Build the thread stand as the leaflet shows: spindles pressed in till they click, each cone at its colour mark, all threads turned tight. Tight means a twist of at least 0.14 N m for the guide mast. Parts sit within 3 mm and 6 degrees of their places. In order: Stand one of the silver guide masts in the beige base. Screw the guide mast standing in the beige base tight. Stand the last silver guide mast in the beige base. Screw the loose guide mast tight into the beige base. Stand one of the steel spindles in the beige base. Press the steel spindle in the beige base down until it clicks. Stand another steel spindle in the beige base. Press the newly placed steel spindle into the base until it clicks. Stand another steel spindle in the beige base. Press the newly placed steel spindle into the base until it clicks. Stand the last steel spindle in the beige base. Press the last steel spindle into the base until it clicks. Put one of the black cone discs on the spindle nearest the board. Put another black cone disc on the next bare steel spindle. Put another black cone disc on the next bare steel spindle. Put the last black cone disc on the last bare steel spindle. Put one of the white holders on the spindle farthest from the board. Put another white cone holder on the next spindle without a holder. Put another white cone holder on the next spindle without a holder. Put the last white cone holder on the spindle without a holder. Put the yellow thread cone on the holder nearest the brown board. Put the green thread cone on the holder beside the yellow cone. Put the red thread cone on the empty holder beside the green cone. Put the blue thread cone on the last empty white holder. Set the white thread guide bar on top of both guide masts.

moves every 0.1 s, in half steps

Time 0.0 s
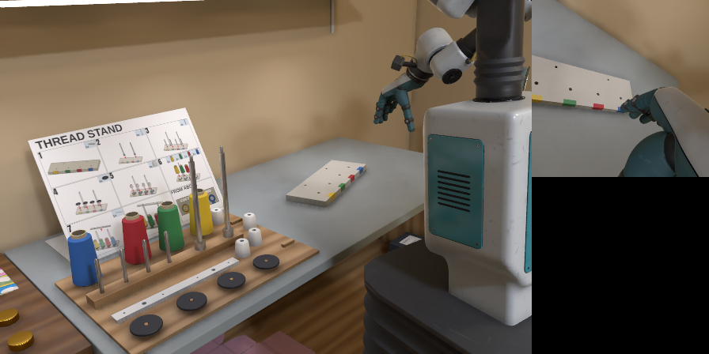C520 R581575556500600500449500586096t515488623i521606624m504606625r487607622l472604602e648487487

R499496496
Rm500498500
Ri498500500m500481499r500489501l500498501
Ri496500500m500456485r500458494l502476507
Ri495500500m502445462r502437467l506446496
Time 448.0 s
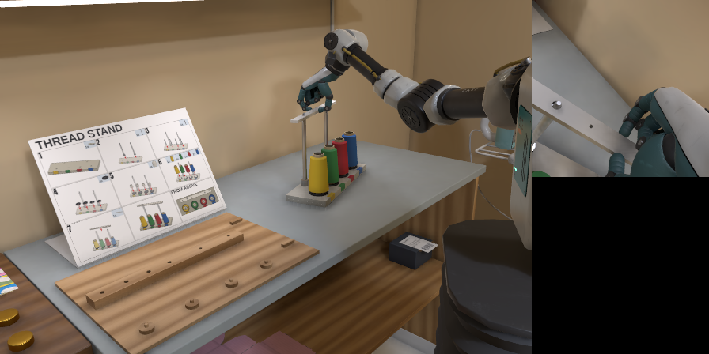C520 R533575596500600500414500551011t517528607i518562608m506545562r490543556l478542551e589556520

Rt499491500i498512499m500499503r500499502l500499501
Rt500492501m500499507r500497503l501497503
Rt500497499i499505499m500499508r500498506l500499504
Rm500500506l500499503
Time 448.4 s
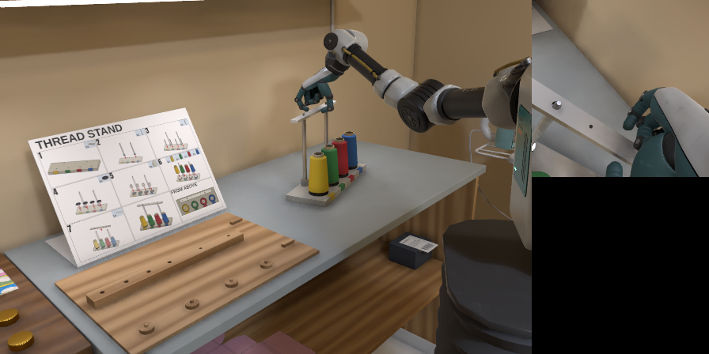C520 R533575596500600500414500551024t516519607i516573607m506543569r490540560l478540554e589556520

Rt500502499i500499500m500500505r500500503l500501504
Rr500500502
Rr500500502
Rm500500501r500500502l500500501
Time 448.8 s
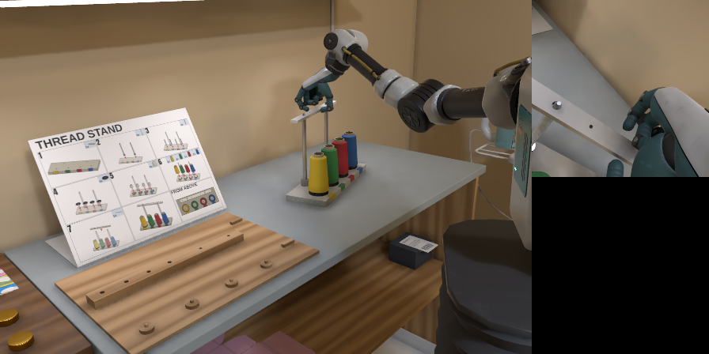C520 R533575596500600500414500551021t516521606i517572607m506543574r490540564l478540558e589556520

Rr500500502
R503494497r500500502l500499501
R503480497
R502466495t500495500i499506500l501500501
R502456493t499489508i499512509l501500501
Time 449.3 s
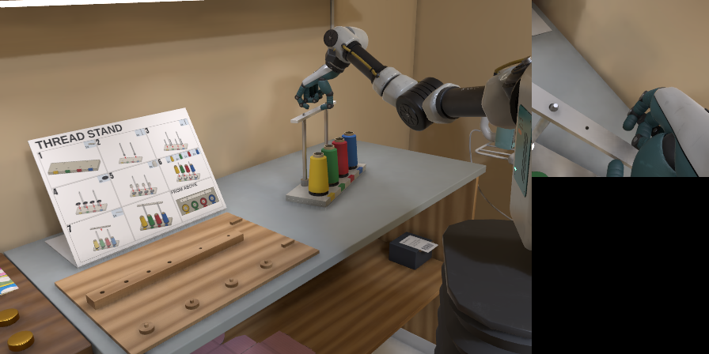C520 R533573597500600500414500551022t516521606i517572607m506543574r490540566l478539559e588555520

R501456487502500499500i499511509
R499456470507498497500
R498456449512496493500t499497503
R500460429516494492500
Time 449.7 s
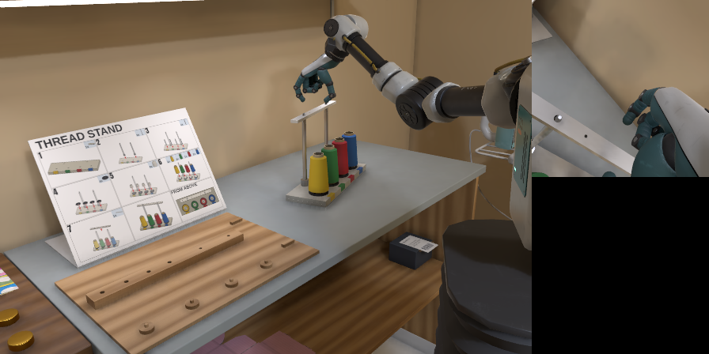C520 R533564592502600504413500550039t515510615i515585616m506543574r490540566l479540559e589556520

R503462415519492488500t500499501
R503466402521490488500
R502466390525490486500
R504470385525490488500
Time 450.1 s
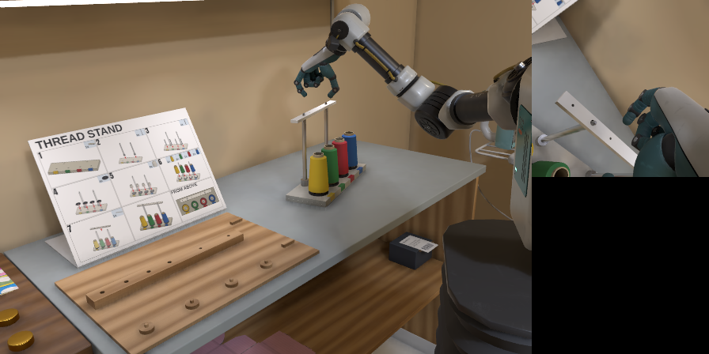C520 R533559578509598517411500545040t515509616i515585616m506543574r490540566l479540559e601561521

R505474393522490489500
R506478416516492492500
R504484445509496495500
R502490467505498496500
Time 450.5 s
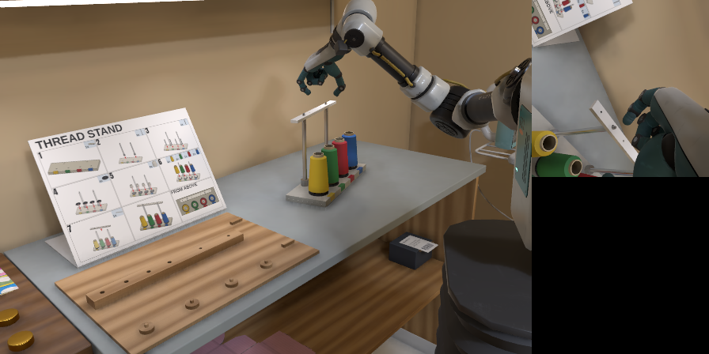C520 R535554560514594532408499540040t515509616i515585616m506543574r490540566l479540559e608561522

R500494483
hold
hold
R499494498
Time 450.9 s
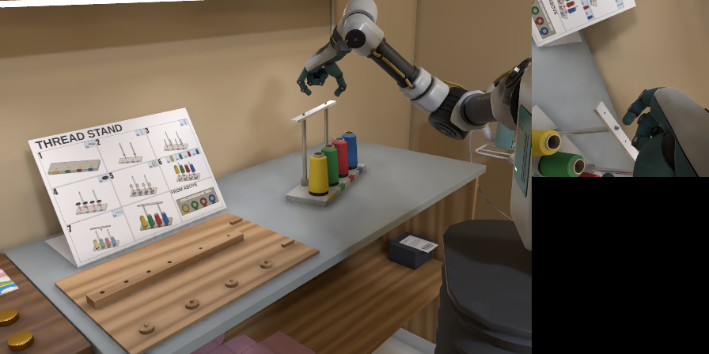C520 R535554557515593533408500540040t515509616i515585616m506543574r490540566l479540559e607562521

hold
hold
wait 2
R499496498
R497496499
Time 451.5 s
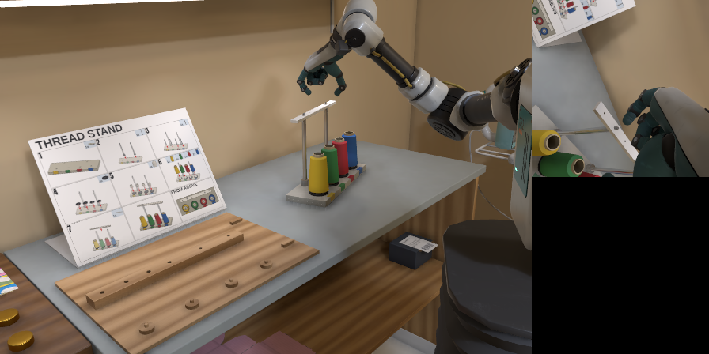C520 R535554557515593533408500540040t515509616i515585616m506543574r490540566l479540559e607562521

hold
R497496497
hold
hold
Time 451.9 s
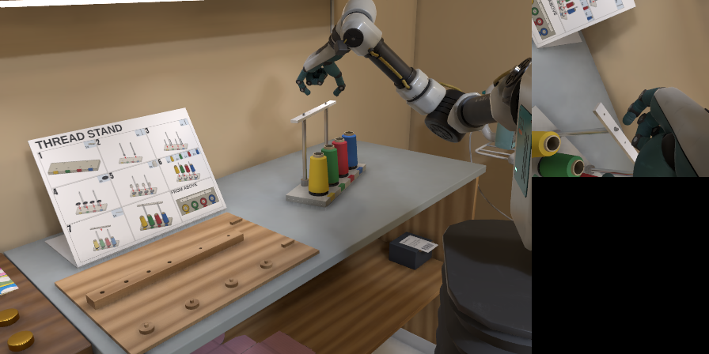C520 R534554557515593533408500540040t515509616i515585616m506543574r490540566l479540559e605563521

hold
hold
hold
hold
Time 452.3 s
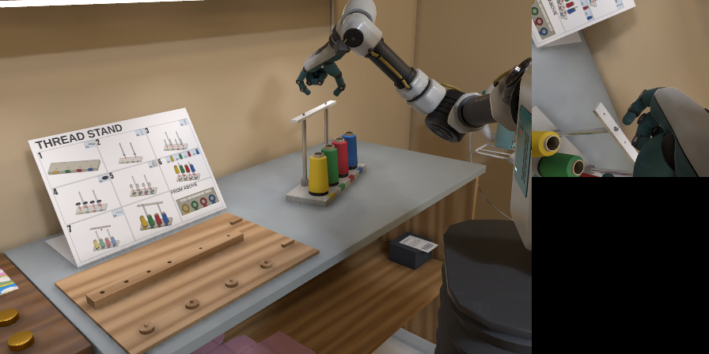C520 R534554557515593533408500540040t515509616i515585616m506543574r490540566l479540559e605563521

hold
hold
hold
hold
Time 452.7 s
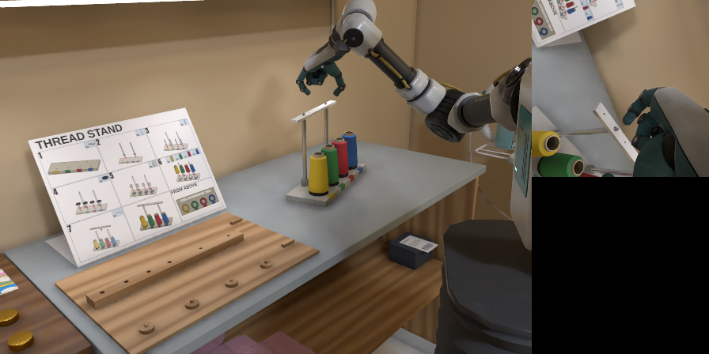C520 R534554557515593533408500540040t515509616i515585616m506543574r490540566l479540559e605563521

done
